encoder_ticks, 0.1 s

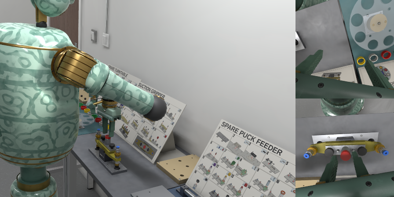R joints 64 21 -87 114 100 -116 130, 325 -35 137, 0 0 -100, 0 100 0, 35. L joints 96 46 -118 105 105 -76 42, 436 242 147, 0 0 -100, 63 78 0, 100. Torso joints 407. Base. Camera -519 -1181 741, 65 70 -30, 75 -66 7
2778,2283,1057,3349,3182,733,3531,35,3142,2576,708,3245,3245,1185,2530,100,407,0,0,2048

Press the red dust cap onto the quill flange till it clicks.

2834,2328,1059,3426,3253,717,3557,75,3142,2576,708,3245,3245,1185,2531,100,407,0,0,2048
